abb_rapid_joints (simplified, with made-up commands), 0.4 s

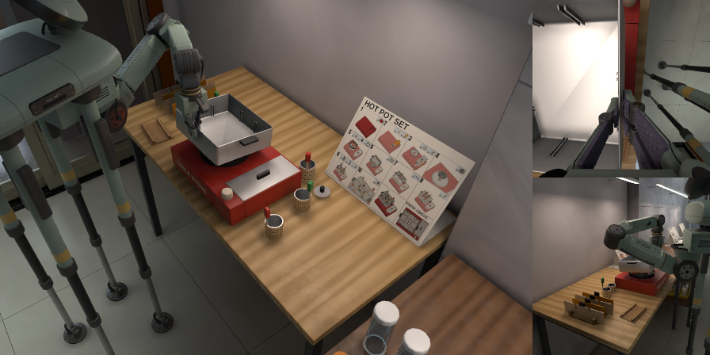R joints -8 111 61 130 54 96 -21, 348 -277 211, -2 0 -100, -95 31 2, 5. Torso joints 608. Base. Camera -475 -1104 1080, 61 41 -68, 56 -83 0
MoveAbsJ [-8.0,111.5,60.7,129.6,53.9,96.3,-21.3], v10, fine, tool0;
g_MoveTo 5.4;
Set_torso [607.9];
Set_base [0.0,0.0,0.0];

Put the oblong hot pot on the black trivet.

MoveAbsJ [-6.4,111.2,60.1,130.6,55.1,96.7,-23.4], v20, fine, tool0;
g_MoveTo 0.2;
Set_base [-0.1,-0.1,0.0];
